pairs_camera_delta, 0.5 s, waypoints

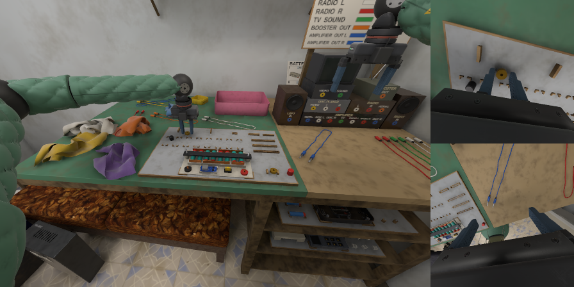R 436 -170 492, 0 82 57, 98 12 -17, 110. L -131 -58 745, 0 82 58, 100 4 -7, 31. Base. Camera 1231, 0 -82 -57

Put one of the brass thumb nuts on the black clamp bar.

R: position x=+0 y=+0 z=+0 rotation rx=+0.0 ry=+0.0 rz=+0.1 | L: position x=+0 y=+2 z=+1 rotation rx=-0.1 ry=+0.0 rz=+0.0 grip=-31 | base forward=+0 left=+0 turn_left=+0.0
